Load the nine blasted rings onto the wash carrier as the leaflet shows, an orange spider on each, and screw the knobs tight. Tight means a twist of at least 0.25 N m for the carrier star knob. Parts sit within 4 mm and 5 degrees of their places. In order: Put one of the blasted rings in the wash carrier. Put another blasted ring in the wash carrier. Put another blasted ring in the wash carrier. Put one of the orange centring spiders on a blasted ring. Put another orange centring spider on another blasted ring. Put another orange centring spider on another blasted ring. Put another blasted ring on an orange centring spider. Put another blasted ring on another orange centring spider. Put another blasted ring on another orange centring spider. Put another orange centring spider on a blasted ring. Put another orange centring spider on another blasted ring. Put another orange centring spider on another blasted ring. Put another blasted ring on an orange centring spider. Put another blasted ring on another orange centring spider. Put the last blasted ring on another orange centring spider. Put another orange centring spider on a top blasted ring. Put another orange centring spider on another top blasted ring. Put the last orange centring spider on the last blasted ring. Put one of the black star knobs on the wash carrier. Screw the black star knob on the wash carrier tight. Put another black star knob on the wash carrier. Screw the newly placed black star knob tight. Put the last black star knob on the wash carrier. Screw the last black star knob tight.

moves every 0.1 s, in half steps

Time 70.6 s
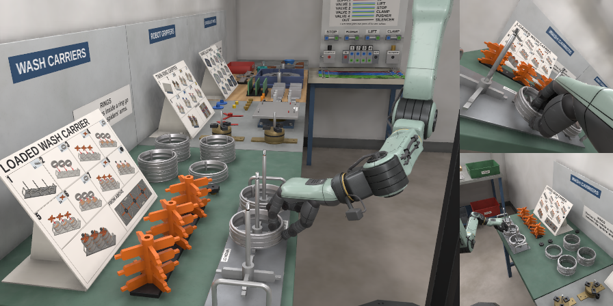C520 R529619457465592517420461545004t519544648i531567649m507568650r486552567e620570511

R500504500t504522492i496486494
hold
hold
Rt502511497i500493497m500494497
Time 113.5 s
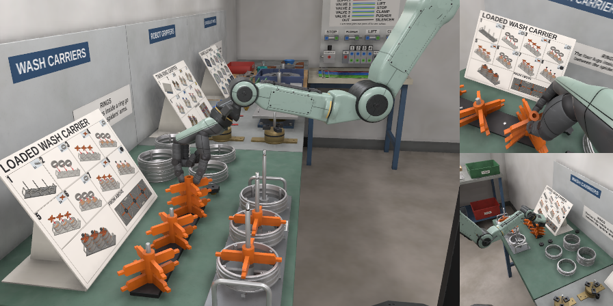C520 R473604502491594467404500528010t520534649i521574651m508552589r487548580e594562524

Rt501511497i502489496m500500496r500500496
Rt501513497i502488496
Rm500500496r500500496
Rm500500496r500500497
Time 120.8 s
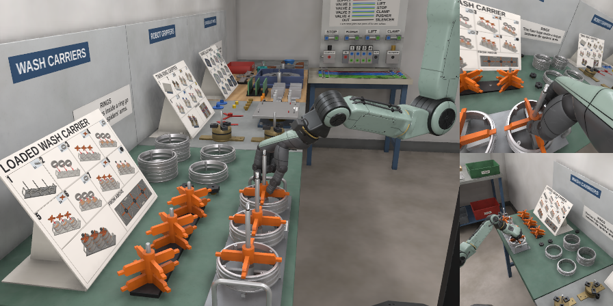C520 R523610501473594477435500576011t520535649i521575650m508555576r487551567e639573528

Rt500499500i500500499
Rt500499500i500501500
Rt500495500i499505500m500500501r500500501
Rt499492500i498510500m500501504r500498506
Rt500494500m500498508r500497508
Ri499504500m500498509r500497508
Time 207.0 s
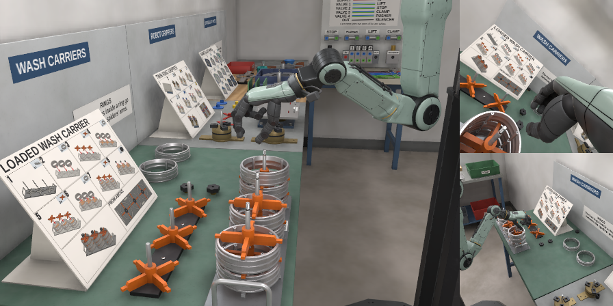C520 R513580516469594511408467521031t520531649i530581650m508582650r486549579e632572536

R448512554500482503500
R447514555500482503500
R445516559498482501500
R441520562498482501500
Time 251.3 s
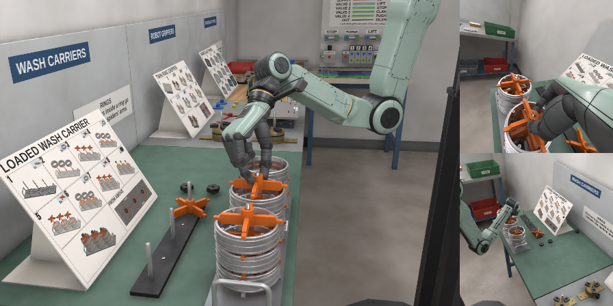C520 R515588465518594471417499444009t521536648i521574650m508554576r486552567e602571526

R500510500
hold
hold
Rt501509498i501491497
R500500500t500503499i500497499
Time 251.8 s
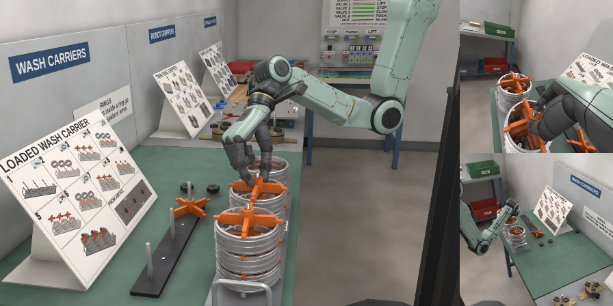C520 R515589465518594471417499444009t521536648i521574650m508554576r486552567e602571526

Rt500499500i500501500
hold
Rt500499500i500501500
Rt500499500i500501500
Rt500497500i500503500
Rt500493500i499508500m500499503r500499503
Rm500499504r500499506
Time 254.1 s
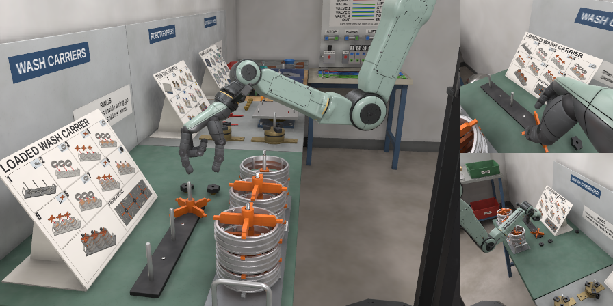C520 R482595495503594465400500493027t519524649i520589650m508552590r487548579e592568529

R447560550503526500500
R457564540501522502500
R474564525501514502500
R488558511
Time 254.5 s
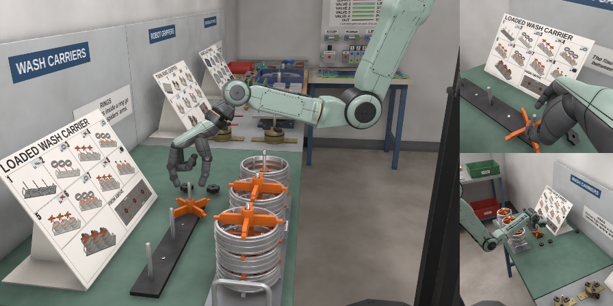C520 R473608502499594466400501506027t519524649i520589650m508552590r487548579e589568530

R498546504
R502530499501502502500
R502516499
hold
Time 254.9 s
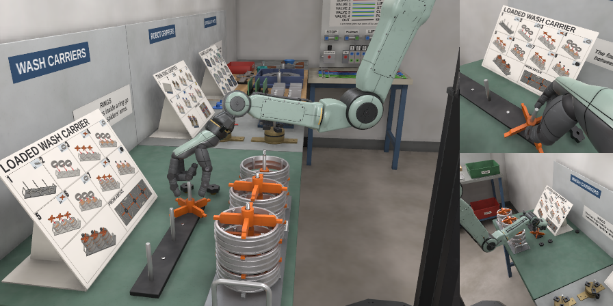C520 R473614502498594466400501507027t519524649i520589650m508552590r487548579e590568530

hold
R500500500
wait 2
R500510500t500504500i500496500
R500520500t500506500i500495500
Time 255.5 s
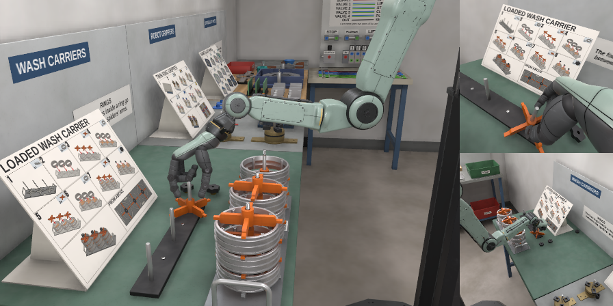C520 R473616502498594466400500507025t519526649i520587650m508552590r487548579e591568530

R500524500i500495500
R500522500t500505500i500494500
R500518500t500505500i500494500
R500512500t500505500i501494500
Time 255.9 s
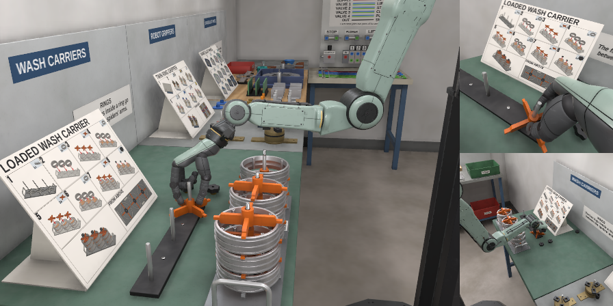C520 R473620502498594466400501507014t519532649i520580650m508552590r487548579e591568530

R500506500t500505500i501494500
Rt500505500i501494500
Rt500505500i500494500
Rt500502499i500497499
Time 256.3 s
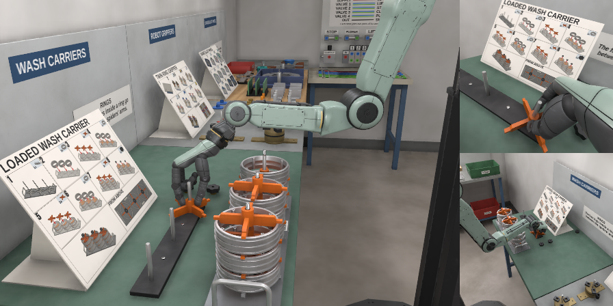C520 R473621502498594466400500507009t520536649i521576651m508552590r487548579e591568530

Rt501507498i501493498m500500498r500500499
Rt501512496i502489496m500499496r500500496
Rt501513496i502488496
Rt501514496i502487496m500500496r500500496
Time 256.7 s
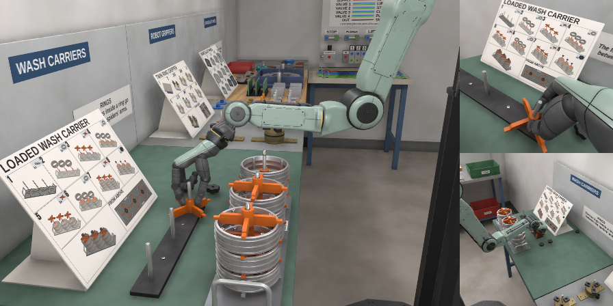C520 R473621502498594466400500507007t520537648i521574650m508551586r487548576e591568530

Rt501513497m500500496r500500497
Rm500500496r500500497
R500498500m500500496r500501497
R500492500
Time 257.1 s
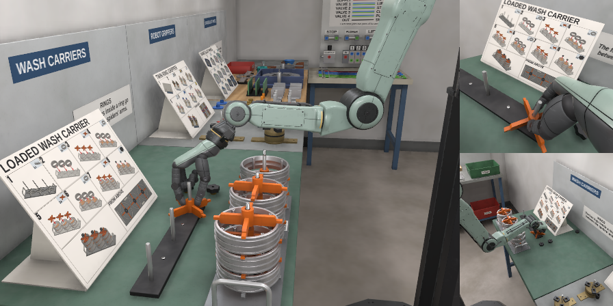C520 R473620502498594466400501507007t520537649i521574650m508552581r487549572e591568530

R500486500m500500496r500501497
R500474500
R500460500m500501497r500501497
R500440500
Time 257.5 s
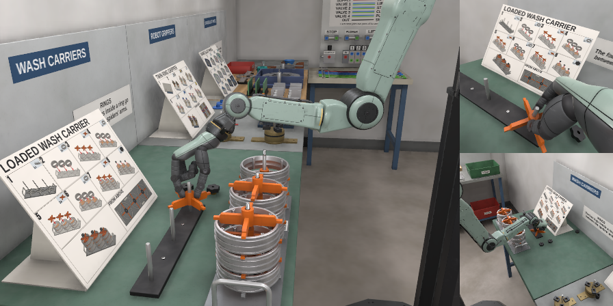C520 R473613502498594466400500507007t520537649i521574650m508552577r486550569e591568530

R500424500
R500424500m500501499r500502499
R503430500500498500500
R520436500500492500500
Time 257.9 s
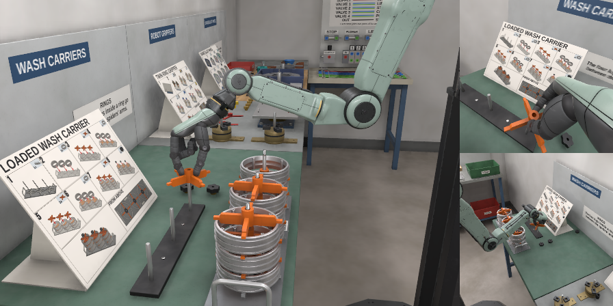C520 R474597502498594466400500506008t520537649i521574650m508554576r486552567e589567530

R537438499500484500500
R559440498499476498500
R576444498499470498500
R583448497499466498500
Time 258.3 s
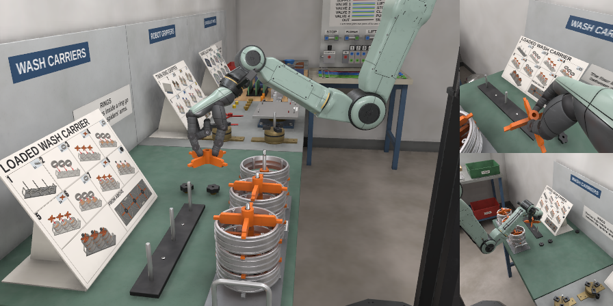C520 R488584502503594466401499487008t520537649i521574650m508554576r486552567e593569531

R584452499499464498500
R586458498500464497500
R585462496500464497500
R582470496500464497500
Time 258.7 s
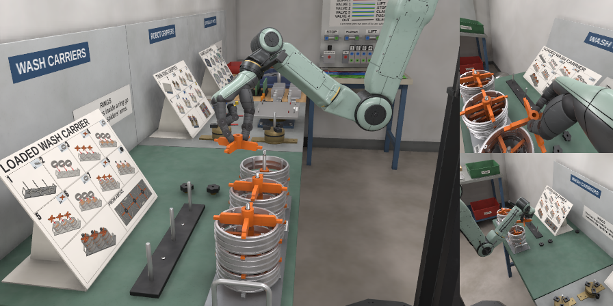C520 R507575501512594469408499462008t520537649i521574650m508554576r486552567e598570533

R579478498500466497500
R566490498498472497500
R550500497498478497500
R530508500500486497500
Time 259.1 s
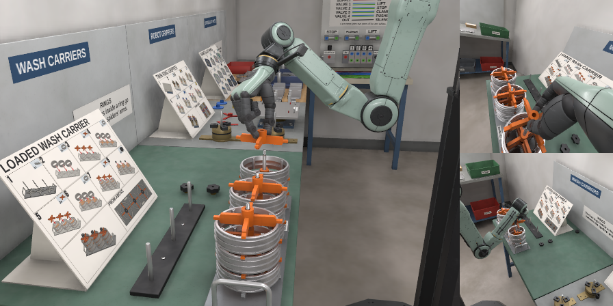C520 R521573501518594472416499446008t520537649i521574650m508554576r486552567e603571533

R513512500500494497500
R504510499
R502504499499498498500
R500500500
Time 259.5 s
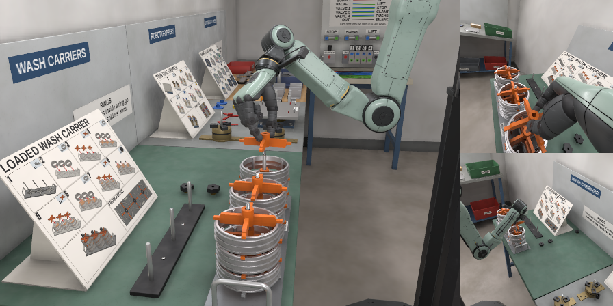C520 R522575501519594472417500444008t520537649i521574650m508554576r486552567e604571533

hold
hold
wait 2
R500504500502494499500
R498508501502490499500
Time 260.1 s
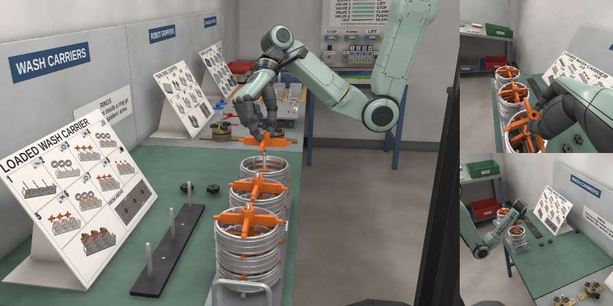C520 R522575501520594473418501442008t520537649i521574650m508554576r486552567e603571533

R498512501502494499500
R500518500502498499500
R502522499
R500524500
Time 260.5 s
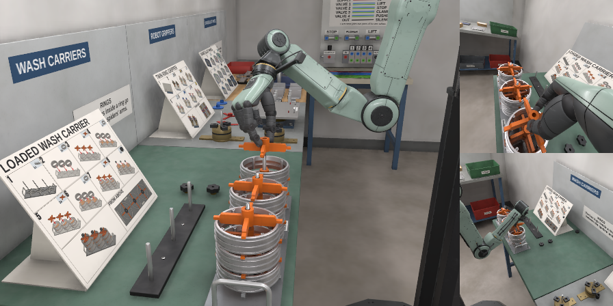C520 R522579501522594474420502440008t520537649i521574650m508554576r486552567e604571533

R500532500
R500538500
R501534502
R501526502
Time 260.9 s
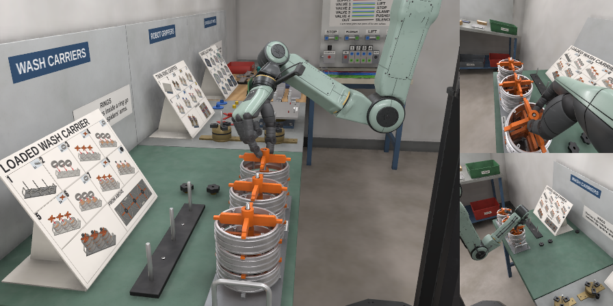C520 R522587501522594474420502440008t520537649i521574650m508554576r486552567e607572533

R500518500
R500510500
R500504500
hold
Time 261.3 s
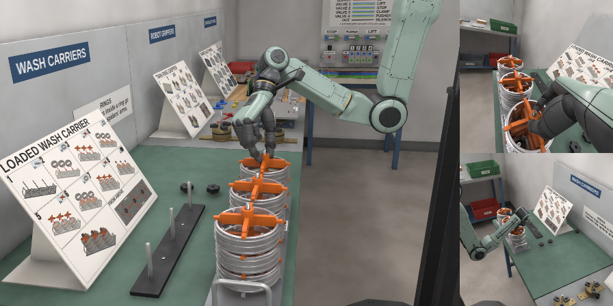C520 R522589501522594474420502440008t520537649i521574650m508554576r486552567e609572533

hold
Rt500507498i501494498
R500498500t500499500i500499500
Ri500501500
hold
Rt500499500i500501500
hold
Rt500495500i499505500m500500501r500500501
Rt500492500i499508500m500501504r500498505
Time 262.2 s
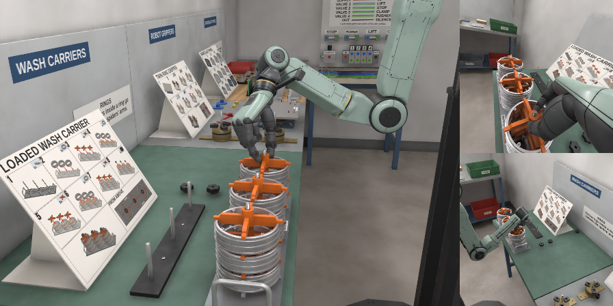C520 R522589501522594474420502440013t519534649i521578650m508554576r486552567e609572533

Rm500499505r500499506
Rt500497500m500499509r500499506
Rm500499505r500499506
R500498500m499502504r500498505
